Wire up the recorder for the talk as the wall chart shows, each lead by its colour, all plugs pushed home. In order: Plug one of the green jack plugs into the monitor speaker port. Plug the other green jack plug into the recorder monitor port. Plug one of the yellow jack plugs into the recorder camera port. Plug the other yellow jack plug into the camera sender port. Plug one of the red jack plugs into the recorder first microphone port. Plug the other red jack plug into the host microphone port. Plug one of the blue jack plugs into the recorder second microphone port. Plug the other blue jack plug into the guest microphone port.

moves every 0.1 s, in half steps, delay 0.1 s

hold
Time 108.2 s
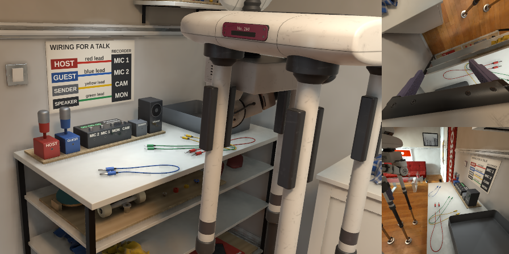C517 R612583655500600500421500439110e612544567

E500491
E500470
E500449
E500443
E500458
hold
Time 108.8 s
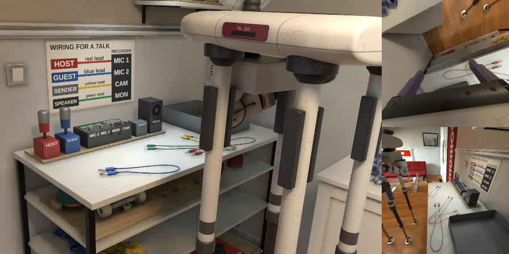C517 R612583655500600500421500439110e612544567

hold
hold
hold
hold
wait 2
Re505516504
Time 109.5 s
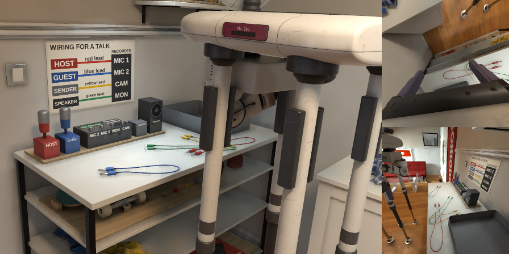C517 R612583655500600500421500439110e612544567

Re509534508
Re511538511
hold
hold
hold
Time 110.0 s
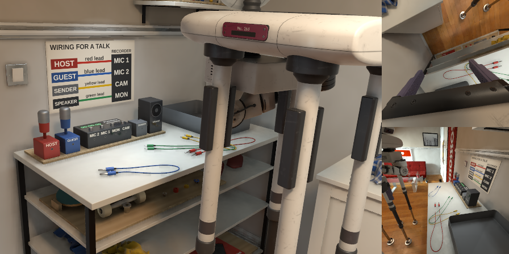C517 R612583655500600500421500439110e614550568

B500499501
B501493507
B501484517
B502474527
B503468534
B504466535
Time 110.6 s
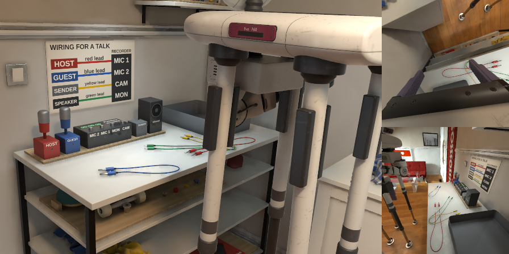C517 R608583662500600500424500435110e615550578

B504469533
B503476526
B501485516
hold
hold
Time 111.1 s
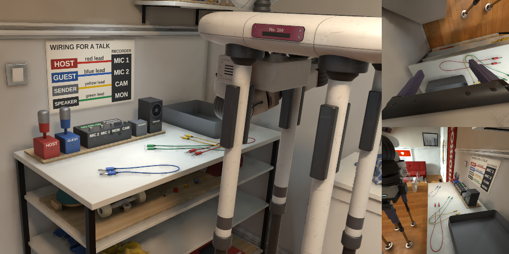C517 R601583674500600500431500428110e616550589

hold
hold
hold
hold
hold
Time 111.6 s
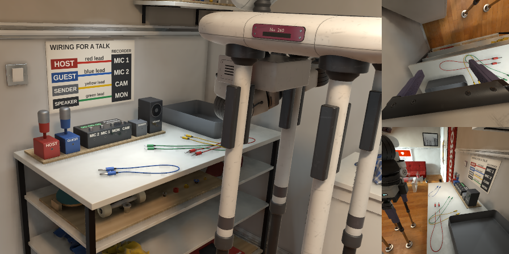C517 R602583674500600500431500428110e616550589

R505504526511500493460
R510506560525498482460
R515500610546494472460e490498517
R514486649564490462500e485496524
R502460673576480453500e483498527
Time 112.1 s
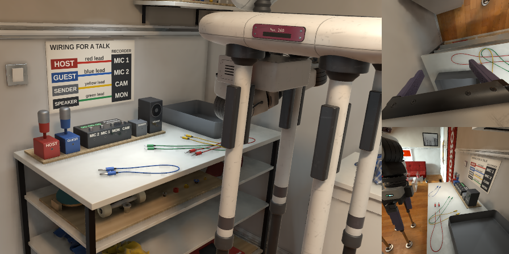C517 R605582694518594529436533430099e614550593

R484432675584472448463e483500527
R453406664584462448500e484504526
R420388646584454448500e484506526
R382378620580446446500
R347376592576438446500
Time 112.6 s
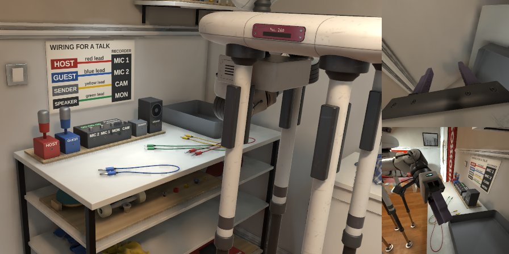C517 R590559734529538588487592464062e609551601

R307390558569430449500
R279412524562422453500
R254442485553414460500
R242468450545410462500
R243498410539406463500
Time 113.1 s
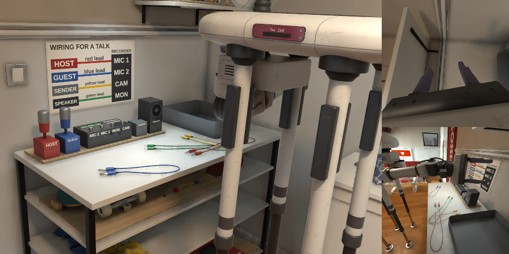C517 R533539738466490593531592522062e604562611

R253520379535404463500
R276548348529404461500
R302572329526404457500
R338596313525406452500
R372618311525408447500
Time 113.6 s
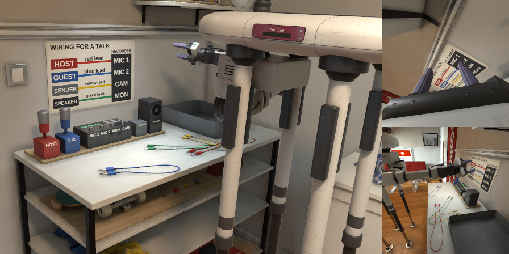C517 R478553701406498533523570568062e597561617

R413640324529416441500
R448658348535426435500e451442519
R483670379541434429500e442424514
R510674407543440426500e439434514
R536668438545448422500e445462518
